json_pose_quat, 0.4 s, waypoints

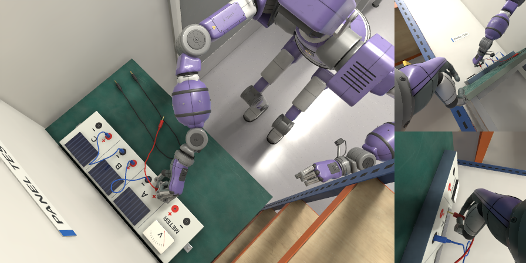R 780 -9 88, 80 -40 -44, 49 87 10, 1, tips 19 35 106, 19 55 108, 7 45 63, -10 44 55. L 406 280 42, 74 -34 -58, -52 25 -82, 11, tips 18 -29 106, 18 -66 107, 6 -43 74, -10 -40 66. Base. Camera 755 173 1123, -20 -22 -96, -72 69 -1
{"right": {"position": [0.780, -0.009, 0.088], "rotation": [0.520, 0.242, 0.814, -0.094], "gripper": 0.001, "thumb": [0.019, 0.035, 0.106], "index": [0.019, 0.055, 0.108], "middle": [0.007, 0.045, 0.063], "ring": [-0.010, 0.044, 0.055]}, "left": {"position": [0.406, 0.280, 0.042], "rotation": [0.249, -0.476, 0.749, -0.388], "gripper": 0.011, "thumb": [0.018, -0.029, 0.106], "index": [0.018, -0.066, 0.107], "middle": [0.006, -0.043, 0.074], "ring": [-0.010, -0.040, 0.066]}, "base": [0.000, 0.000, 0.000]}

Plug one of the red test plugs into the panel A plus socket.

{"right": {"position": [0.781, -0.010, 0.087], "rotation": [0.528, 0.238, 0.809, -0.098], "gripper": 0.000, "thumb": [0.020, 0.047, 0.100], "index": [0.022, 0.044, 0.101], "middle": [0.007, 0.045, 0.062]}, "left": {"thumb": [0.018, -0.028, 0.106], "ring": [-0.010, -0.040, 0.067]}}
